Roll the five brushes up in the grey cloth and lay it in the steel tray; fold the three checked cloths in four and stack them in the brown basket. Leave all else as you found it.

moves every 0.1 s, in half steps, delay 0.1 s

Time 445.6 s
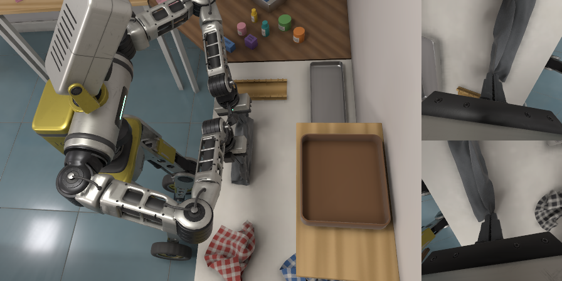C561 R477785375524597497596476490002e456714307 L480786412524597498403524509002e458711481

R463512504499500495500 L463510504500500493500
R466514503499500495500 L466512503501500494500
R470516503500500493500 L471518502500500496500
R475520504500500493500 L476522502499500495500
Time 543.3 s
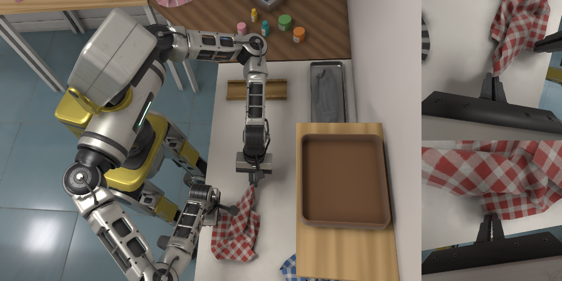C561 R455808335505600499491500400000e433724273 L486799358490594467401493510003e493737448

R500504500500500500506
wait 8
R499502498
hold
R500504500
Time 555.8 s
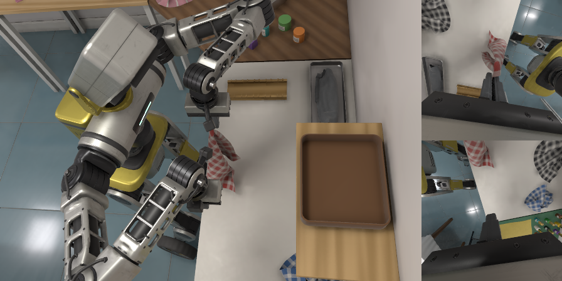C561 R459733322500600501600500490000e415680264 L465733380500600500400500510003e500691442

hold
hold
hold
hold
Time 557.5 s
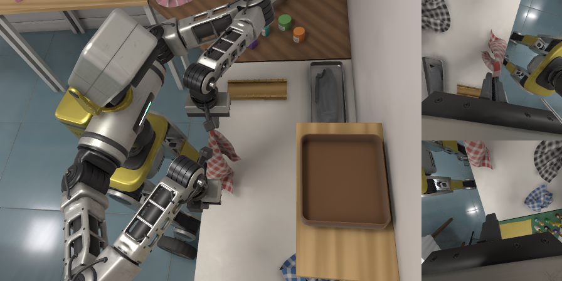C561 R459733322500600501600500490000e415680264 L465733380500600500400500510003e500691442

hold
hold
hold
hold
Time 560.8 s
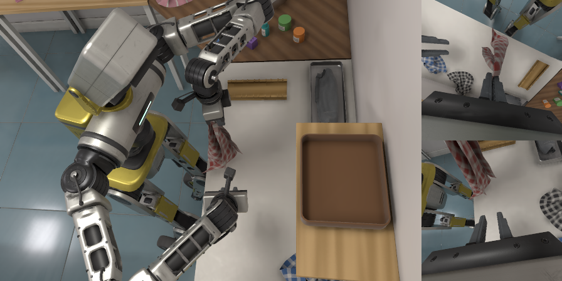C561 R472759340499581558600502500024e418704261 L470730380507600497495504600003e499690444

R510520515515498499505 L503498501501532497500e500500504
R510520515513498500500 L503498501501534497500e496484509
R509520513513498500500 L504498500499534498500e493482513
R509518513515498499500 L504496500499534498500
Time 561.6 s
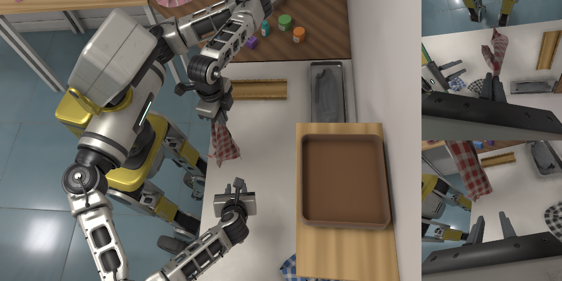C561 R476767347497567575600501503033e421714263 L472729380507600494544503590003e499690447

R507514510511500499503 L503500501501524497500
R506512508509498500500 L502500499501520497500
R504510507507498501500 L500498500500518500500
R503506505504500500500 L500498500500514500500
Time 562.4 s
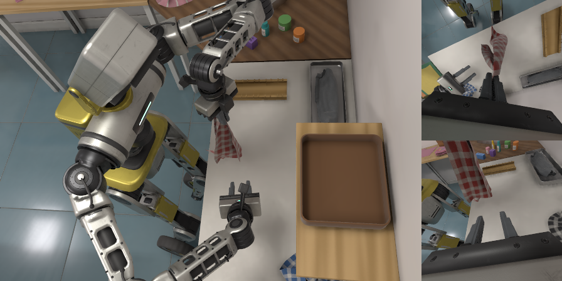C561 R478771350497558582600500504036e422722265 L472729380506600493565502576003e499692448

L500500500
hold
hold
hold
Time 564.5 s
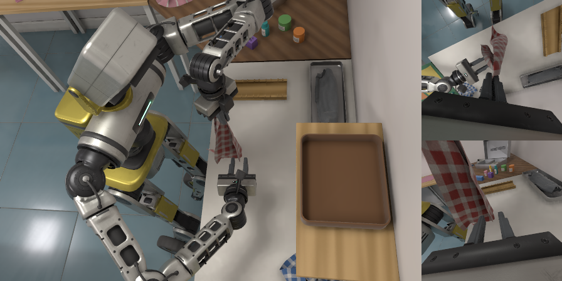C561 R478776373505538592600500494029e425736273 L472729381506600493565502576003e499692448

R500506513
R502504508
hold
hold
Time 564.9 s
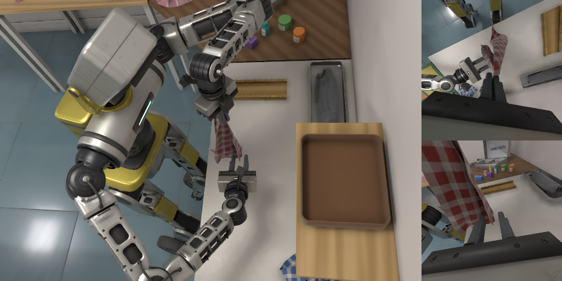C561 R478777375505538592600500494029e426737274 L472729381506600493565502576003e499692448

hold
R499500503502502499496
R500500504502502499481e504498500
R500500504 Le498494501
hold
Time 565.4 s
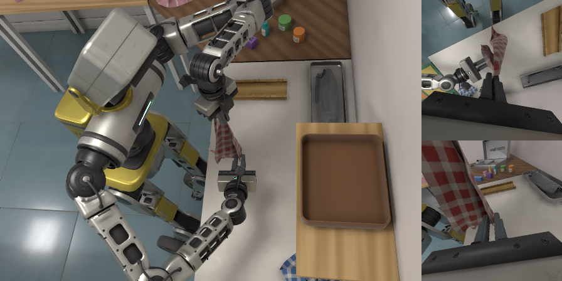C561 R478777376506537593600500493010e427737274 L472729381506600493565502576003e499692448

R501502502
hold
hold
R500500500500500500490
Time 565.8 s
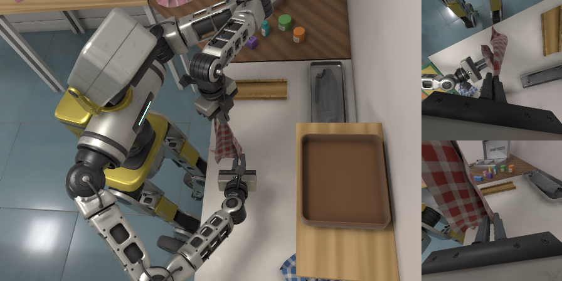C561 R478778376506537593600500493010e427737275 L472729380506600492565502576003e499692448

hold
hold
hold
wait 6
R499498498498500501500 L500500500500498500500
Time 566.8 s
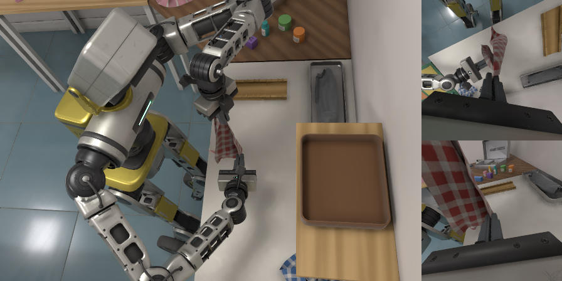C561 R478778376506537593600500493002e427737275 L472729381506600492565502576003e499692448

R498498496 L498502501500496500500
R496498493496500500500 L498502501500492500500
R497496490494500501500 L498502501500488500500
R498496488494500501500 L498504501501484502500
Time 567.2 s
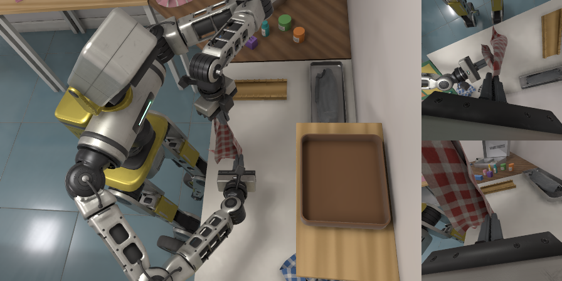C561 R477777375506539592600500493002e427736274 L472729381506600493562502579003e499692448

R494496485491500500500 L498506501499480503500
R492494481489500501500 L498506501499476503500
R493492479488500502500 L496508502499474503500
R491492475487500500500 L496508502499470503500
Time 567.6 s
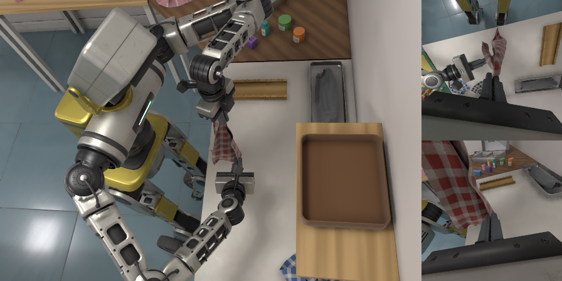C561 R476776371506546589600500493002e427731271 L472730381506600494548503588003e499691448

R490490473485500501500 L496508502499468503500
R490490473485500501500 L496508502499466503500
R490492473485500501500 L496510502501466502500
R491492475485500501500 L496510502501466502500
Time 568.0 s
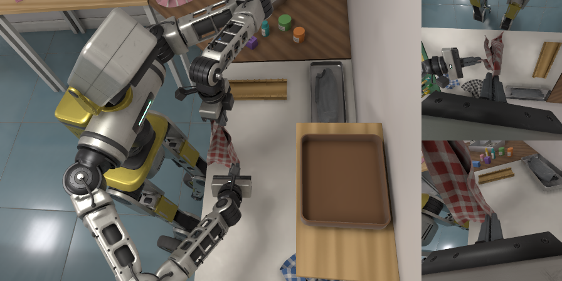C561 R474774366506555583600500493002e426723268 L471732381505600494525504597003e499691448

R492490472485500501500e499456489 L496508500499468503500
R490490473486500503500e497460490 L496508502499468503500e497492504
R490490473486500503500 L495508503499466503500
R490490473485500501500 L495508503499466503500
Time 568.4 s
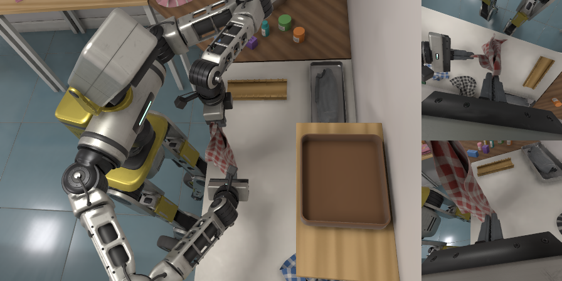C561 R472772360505564576600500493002e426714266 L470734382505600495500505600003e499691448

R491490475485500501500 L496510502499466503500
R491488475485500501500 L496510500499466503500
R490488476485500501500 L496510500499468503500
R490486476483500502500 L496508500501468502500
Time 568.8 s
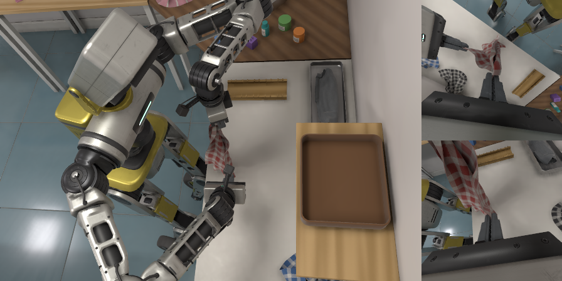C561 R470769353505574567600500492002e423706264 L469737382504600496471505596003e499690448

R491484478483500502500 L496508500501466502500
R491482478483500502500 L496508500499466503500
R490480481483500502500e498462501 L496510500499466503500
R490478481482500500500 L496510500501466502500
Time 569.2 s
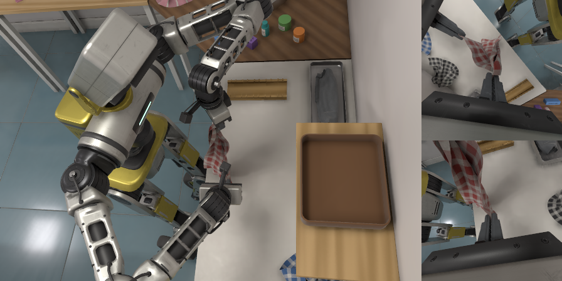C561 R468766349504581559600501492002e422701263 L468738382503600497450504587003e499690448

R488478481483500502500 L493510499501468502500
R489478483483500502500 L493510499501468502500
R489476483483500502500 L495510498501466502500
R489476483483500502500 L495508498501466502500e500494496
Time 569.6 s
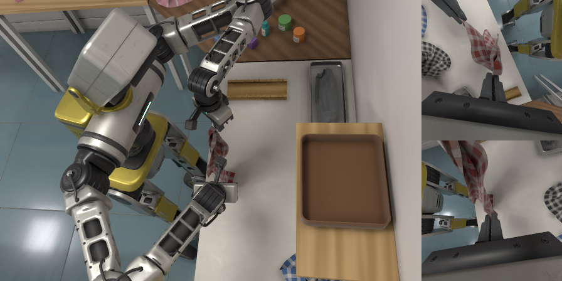C561 R465760345503589546600500492002e421692264 L467741382502600499428503569003e499690446

R489476483483500502500 L495508498501468502500e498490496
R489476483483500502500 L495508498500468500500
R490476485482502500500 L495510498500466500500
R489476483482500500500 L495510498499466503500
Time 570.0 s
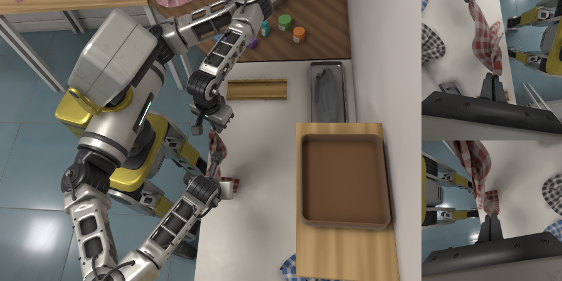C561 R463755341503593536600501491002e421688265 L466743381502600499414502551003e499689446

R489476483483500502500e498466510 L494510501499466503500
R490476485486500503500 L496508500501468502500
R490478485485500501500 L495506498501472502500
R491482487487500500500 L495506498501476502500
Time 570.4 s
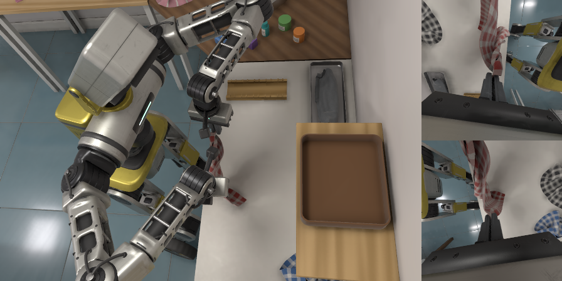C561 R461750337502597522600500491002e420680267 L464745381501600500403501526003e499689444

R493484488489500501500 L496506500500480500500
R495488491490500503500 L497506499500482500500
R496490493492502502500 L499504498500486500500
R497492495 L499502498500490500500
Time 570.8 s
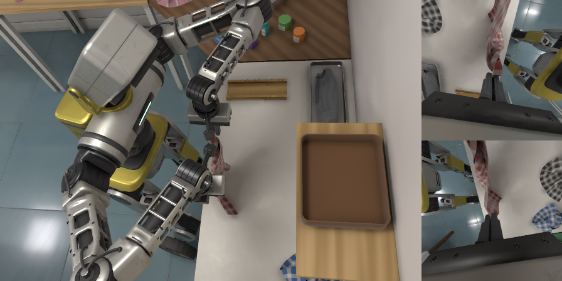C561 R459747335501599515600500490002e420677268 L464746381500600500401500513003e499689444

R496496497497500499500 L498502501500494500500
R499498498
L500500500
hold
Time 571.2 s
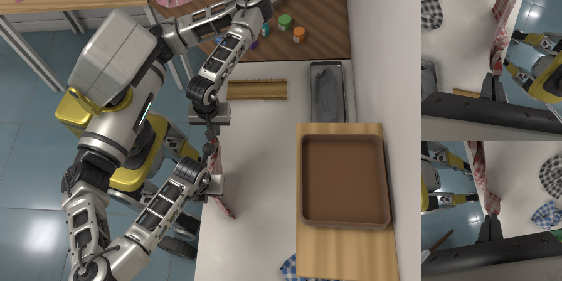C561 R459746335501599514600500490002e420677268 L463746381500600500400500510003e499689444

hold
hold
hold
hold
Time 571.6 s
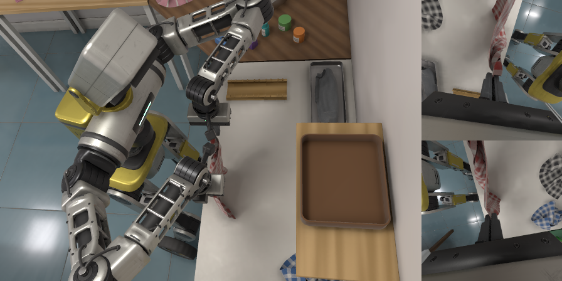C561 R459746335501599514600500490002e420677268 L463746381500600500401500510003e499689444

hold
hold
R500498500 L501502497498500501500
R502496499498500501500 L502506495496500500510
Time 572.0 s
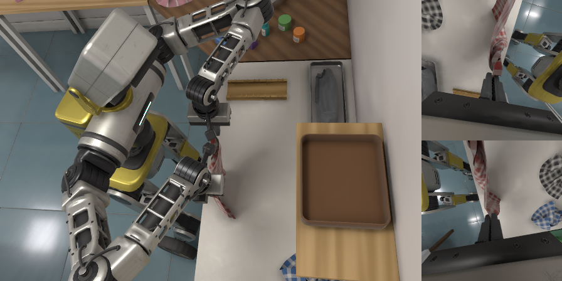C561 R459746335501599514600500490002e420677268 L463746381500600500401500510003e499689444

R504492498 L504510491492500502500
R504490498496500500500 L504512491488500502518
R505486497496500500500 L506516490483498502500
R505484497494500501500 L506518490481498503500
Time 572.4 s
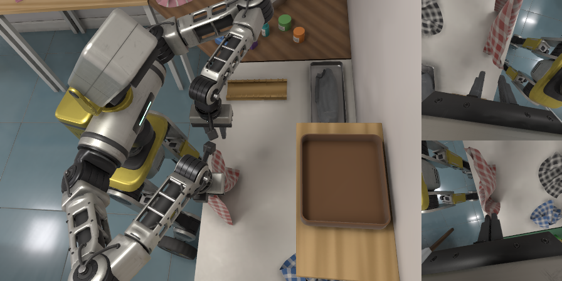C561 R460744334501599512600500490002e420676269 L464748379499600493400500510030e499691446

R506482494494500501500 L506520490479500502500
R508480494494500501500 L507522492476500501500
R508480494494500501500 L507520496474500502500
R509480495494500501500 L509518500474500502500
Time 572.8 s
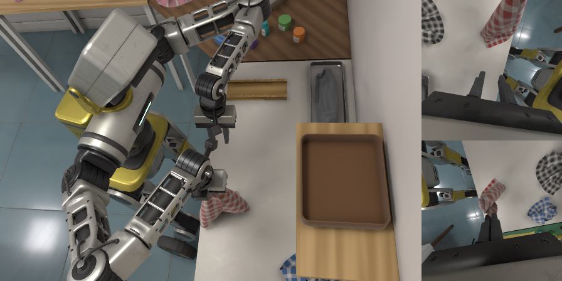C561 R462740333500600506600500491002e421673271 L466754377497596474400500509030e498699457

R506480494494500501500 L509518500474500502500
R506480494494500501500 L506520499474500502500
R506482494493500499500e501482511 L508520494475500504500
R506484494494500501500e501482511 L509520491477500503503
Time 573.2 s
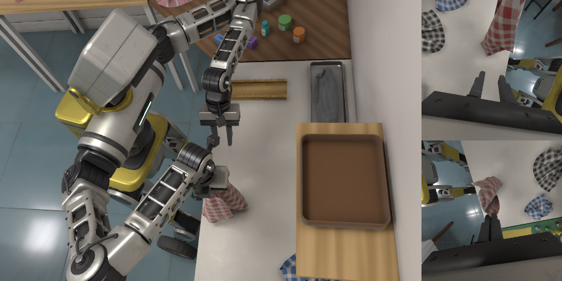C561 R463735332500600502600500491002e422670273 L468758376495589455400499510030e493707470

R506486494496500500500 L508522489476500501500
R507486496496500500500 L504522486474500502500
R505488497496500500500 L502522483474500502500
R505490497496502500500 L501524481474500502500
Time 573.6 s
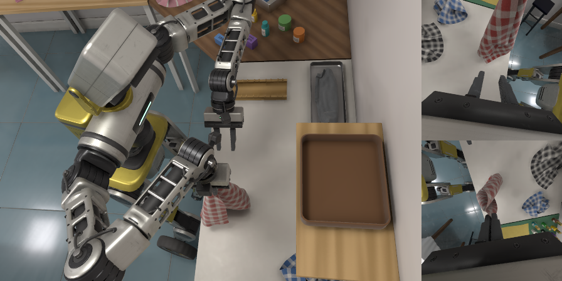C561 R464732331500600498600500491002e422668274 L469763373494579440400500510033e487713477

R505490497496502500500 L502524478474500502500
R505490497496500500500 L502524478476500501500
R504490495 L503524480479500502500
R504492495496500502500 L502520483479500502500e489518506
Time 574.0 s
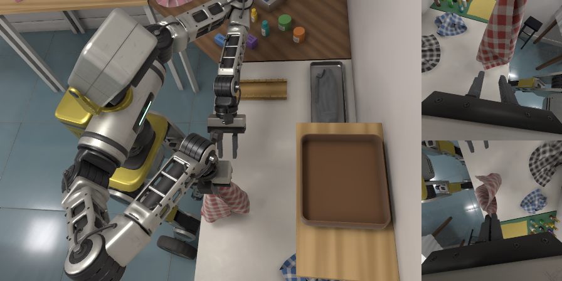C561 R465730330500600495600500490002e423666275 L469767369493569428401500510033e485718480

R504492498 L501516486482498500500
R502494499497500499500 L501512488487498500500
L503508492489500501500
R502498499 L502506495494500501500
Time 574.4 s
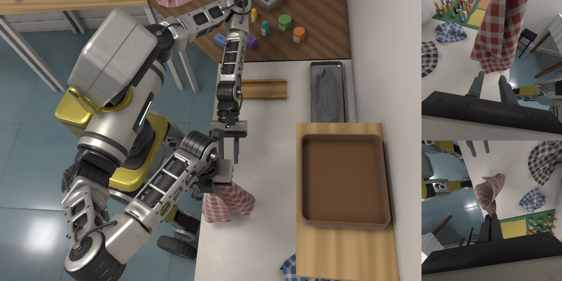C561 R466729330499600493600500490002e423665276 L470771366493559420400500509033e483723480

hold
R500500500
hold
hold
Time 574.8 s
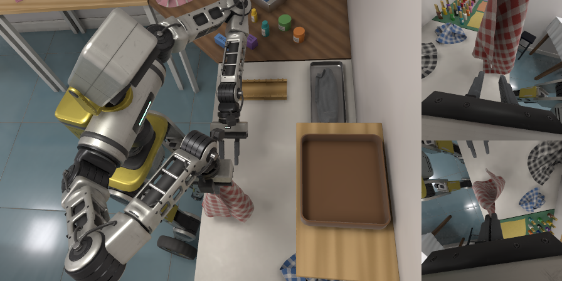C561 R466729330499600493600500490002e423665276 L470771366492558419400500509033e482723481

hold
hold
hold
hold
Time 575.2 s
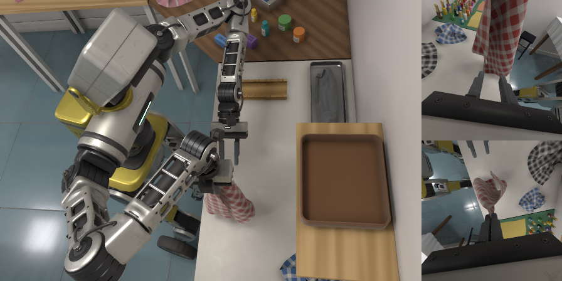C561 R466729330499600493600500490002e423665276 L470771366492558419400500509033e482723481

hold
hold
hold
hold
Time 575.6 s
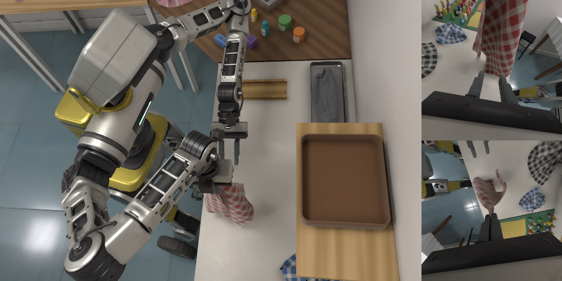C561 R466729330499600493600500490002e423665276 L470771366492558419400500509033e482723481

hold
hold
hold
hold
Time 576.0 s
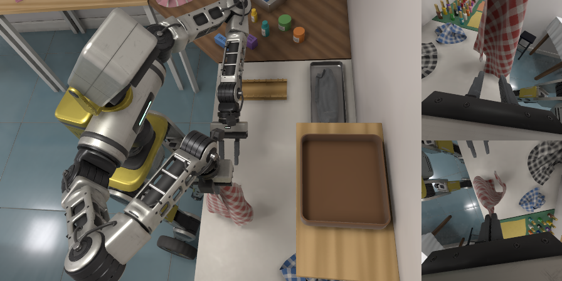C561 R466729330499600493600500490002e423665276 L470771366492558419400500509033e482723481

hold
hold
hold
hold
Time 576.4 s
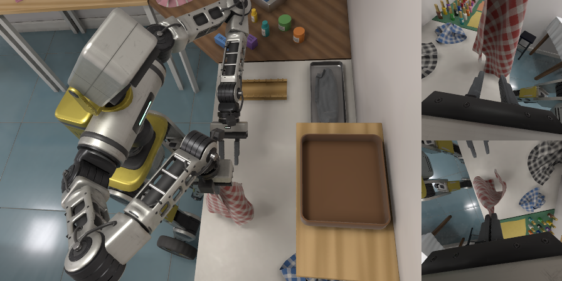C561 R466729330499600493600500490002e423665276 L470771366492558419400500509033e482723480

hold
hold
hold
hold
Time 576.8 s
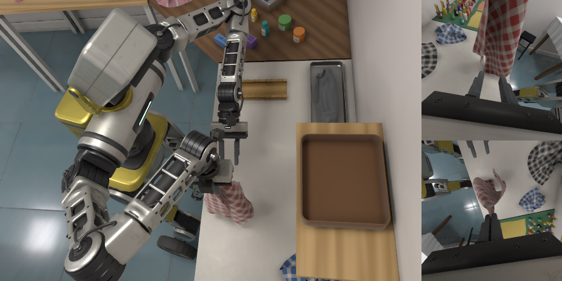C561 R466729330499600493600500490002e423665276 L470771366492558419400500509033e482723480

hold
hold
hold
hold
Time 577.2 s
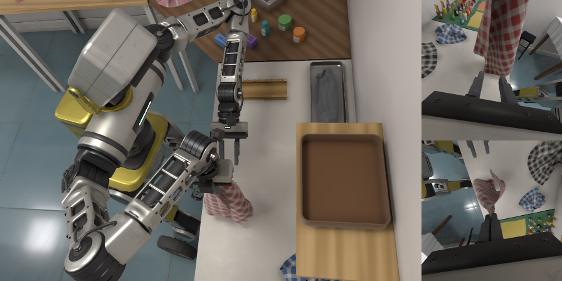C561 R466729330499600493600500490002e423665276 L470771366492558419400500509033e482723480

hold
hold
hold
hold
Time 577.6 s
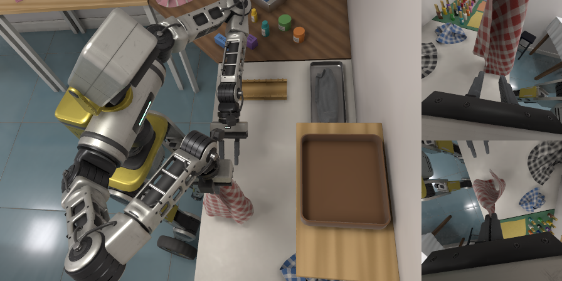C561 R466729330499600493600500490002e423665276 L470771366492558419400500509033e482723480

hold
L499500498498498501500
L500502496496494500500
L501504493493488499500
L500504491493484499500
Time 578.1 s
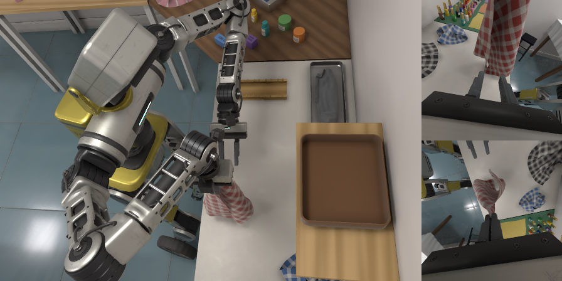C561 R466729330499600493600500490002e423665276 L470772365495556417400500506033e482725481

L499504489490478498500
L500504487486472499500
L501504484483470498500
R500500500498500501500 L501504484485470497500
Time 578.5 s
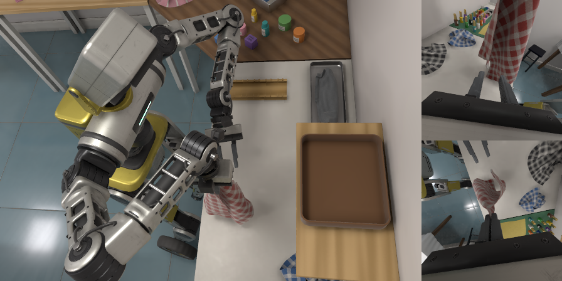C561 R466729330499600493600500490002e423665276 L470773363510548413401500488033e475737482

R500500500 L503506485487472498500
L505506484487476498500
L507508478490482498500
L508510476495488498500
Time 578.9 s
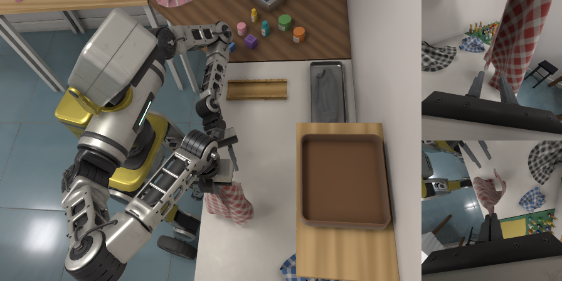C561 R466729330499600493600500490002e423665277 L470774359528539412405500469033e464751479

L508512473497494499500
L510512472
L509510475499498498500
L506508481
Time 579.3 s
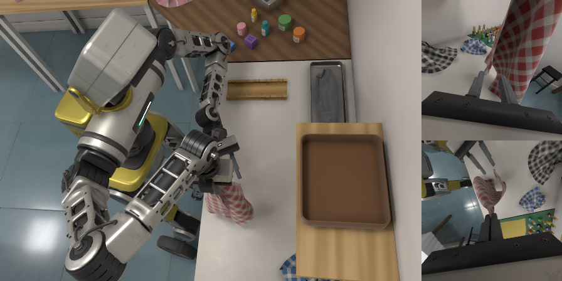C561 R466729330499600493600500490002e423665277 L473776353532537413406500465033e461758473

L504506486500500500500
L503504492
hold
hold
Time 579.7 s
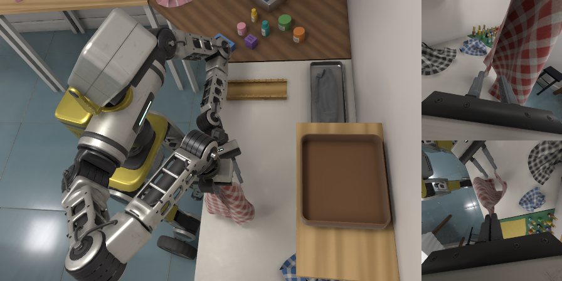C561 R466729330499600493600500490002e423665277 L473777350532537413406500465033e461760470

L500500500
hold
hold
hold
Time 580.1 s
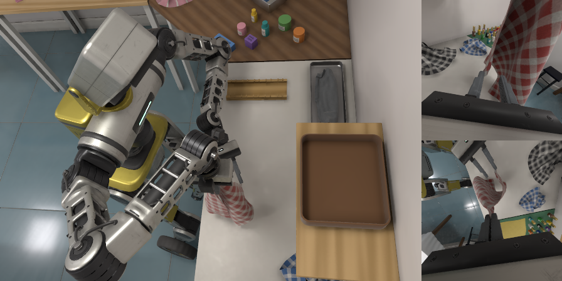C561 R466729330499600493600500490002e423665277 L473777350532537413406500465033e461760470

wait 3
L501500502
L503498505500500500503
L505496509
L506496511500500500503
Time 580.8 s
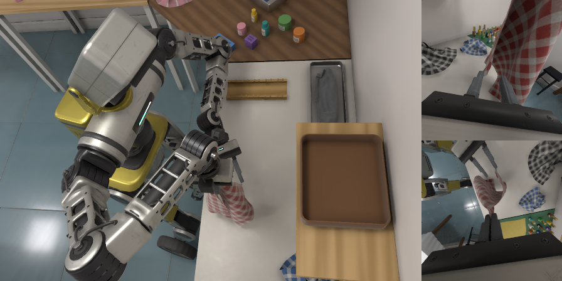C561 R466729330499600493600500490002e423665277 L474777351532537413406500465036e461760471

L506496511
L506496511
L505498509
L503498505
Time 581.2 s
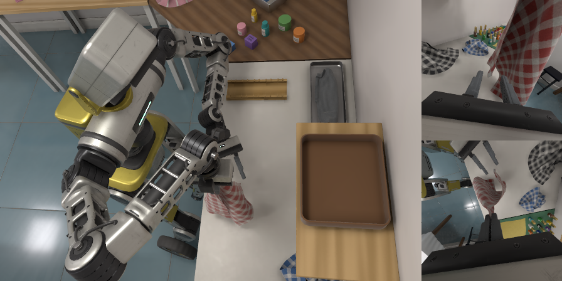C561 R466729330499600493600500490002e423665277 L475776353532537413406500465039e462758473

hold
hold
hold
hold
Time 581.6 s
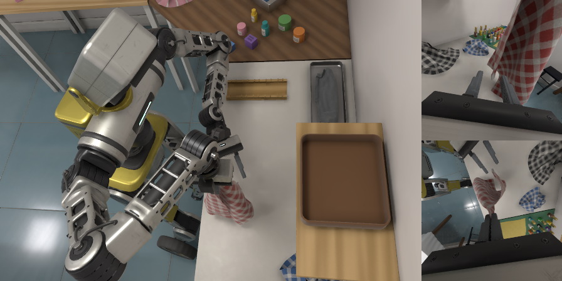C561 R466729330499600493600500490002e423665277 L475776354532537413406500465039e462757474

hold
hold
hold
hold
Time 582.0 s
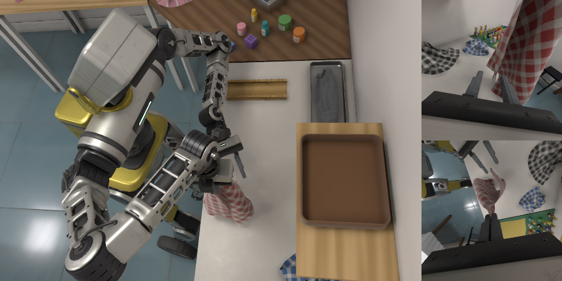C561 R466729330499600493600500490002e423665277 L475776354532537413406500465039e462757474

hold
hold
hold
hold
L499502498e508498498
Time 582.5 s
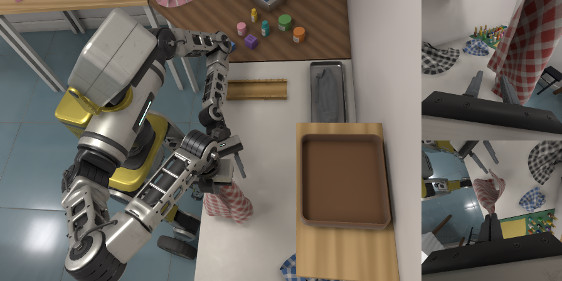C561 R466729330499600493600500490002e423665277 L475776354532537413406500465039e462757474

L497504495500500500497e506500494
L495504491e500506491
L493504488500500500494
L495506487
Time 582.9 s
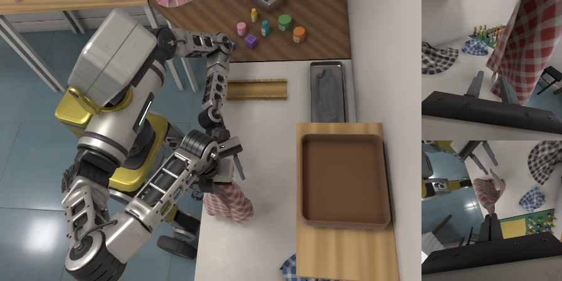C561 R466729330499600493600500490002e423665277 L474777352532537413406500465031e463758472

L497506486500500500482
L499506489
L501504493
hold
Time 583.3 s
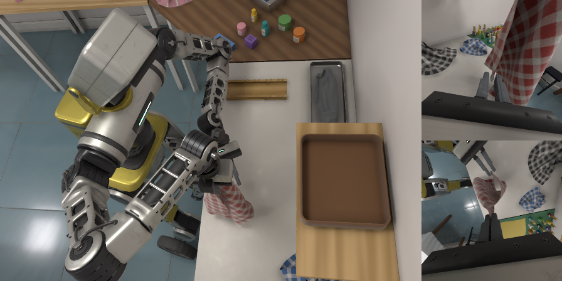C561 R466729330499600493600500490002e423665277 L474778350532537413406500465013e462760470

hold
L500500500500500500487
hold
hold
